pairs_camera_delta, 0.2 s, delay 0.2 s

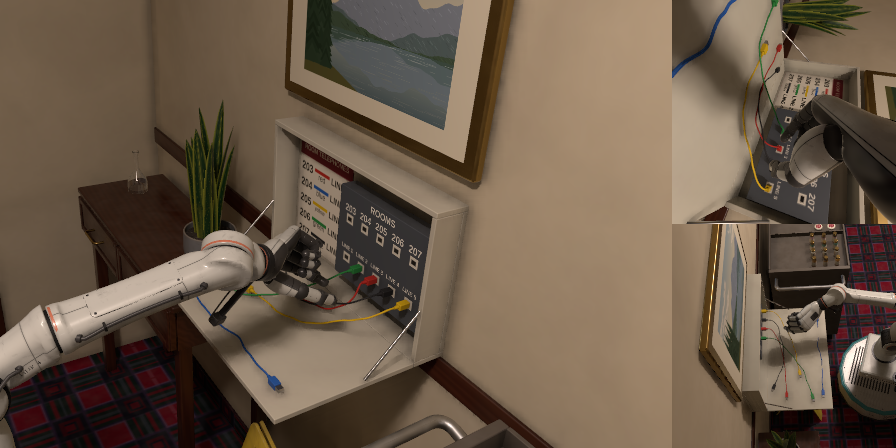R -25 129 1316, 78 44 45, -24 -45 86, 24, tips 21 34 176, 22 99 178, 8 62 106, -14 58 94, -31 56 85. Base. Camera 821, 7 -89 -44

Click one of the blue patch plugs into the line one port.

position x=-24 y=+22 z=-26 rotation rx=-1.7 ry=+15.0 rz=+7.4 grip=+1 thumb thumb_x=+0 thumb_y=+0 thumb_z=+0 index index_x=+0 index_y=+1 index_z=+0 middle middle_x=+0 middle_y=+0 middle_z=+0 ring ring_x=+0 ring_y=+0 ring_z=+0 little little_x=+0 little_y=+0 little_z=+0 | base forward=+0 left=+0 turn_left=+0.0
